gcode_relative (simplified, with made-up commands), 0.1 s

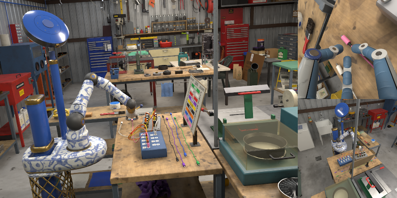R 401 426 945, -3 74 -68, 1 -68 -74, 20, tips 0 -18 146, 16 9 147, -16 9 147. Base. Camera 471 -1662 1685, 3 96 -27, 100 -6 -7

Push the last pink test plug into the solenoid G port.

G91 G1 X-0.1 Y3.7 Z-1.2 A0.0 B0.0 C0.0 S19.8
